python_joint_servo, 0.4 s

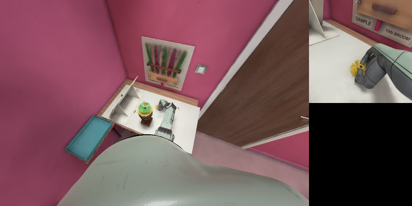R joints 31 26 45 39 -43 -27, 678 -213 19, 13 37 -92, 94 -33 0, 6, tips 23 38 127, 24 74 129, 8 52 84, -14 48 74. Torso joints 803. Base. Head -14 55. Camera 100 -18 972, 56 -14 -82, -24 -97 0
arm.servo_j([0.549, 0.459, 0.778, 0.687, -0.743, -0.475])
arm.gripper.move(0.006)
arm.move_thumb(0.023, 0.038, 0.127)
arm.move_index(0.024, 0.074, 0.129)
arm.move_middle(0.008, 0.052, 0.084)
arm.move_ring(-0.014, 0.048, 0.074)
torso.move(0.803)
base.move(0.000, 0.000, 0.000)
head.move(-0.245, 0.961)

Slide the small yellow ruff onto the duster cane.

arm.servo_j([0.547, 0.411, 0.941, 0.617, -0.834, -0.375])
arm.gripper.move(0.005)
arm.move_thumb(0.023, 0.040, 0.127)
arm.move_index(0.024, 0.074, 0.130)
arm.move_middle(0.008, 0.053, 0.080)
arm.move_ring(-0.014, 0.049, 0.071)
head.move(-0.246, 0.961)
